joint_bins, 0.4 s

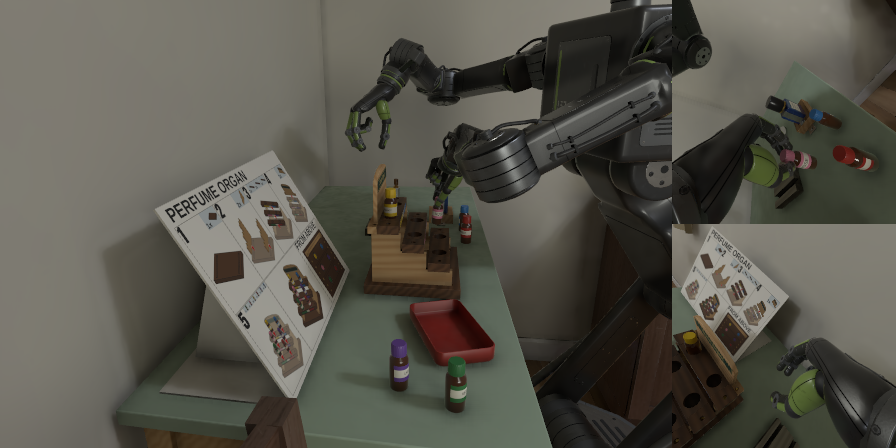R joints 70 59 -59 122 66 -75 54, 465 -178 1032, -3 20 -98, 99 17 0, 32, tips 15 23 124, 24 70 126, 6 70 126, -10 40 66, -21 39 60. L joints 65 3 -96 105 42 -41 0, 292 -223 879, 31 -29 -91, 30 93 -19, 14, tips 15 -33 124, 23 -62 125, 7 -62 124, -10 -40 60, -21 -40 54. Torso joints 431. Base. Camera 594 846 1185, -4 -95 -31, -100 5 -4

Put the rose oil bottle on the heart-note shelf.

128 128 128 128 128 128 128 84 128 128 128 128 128 128 128 128 128 128 128 128 128 128 128 129 128 129 130 129 126 129 1 129 127 127 128 128 128 128 128 128 128 127 126 127 127 126 128 128 128 128
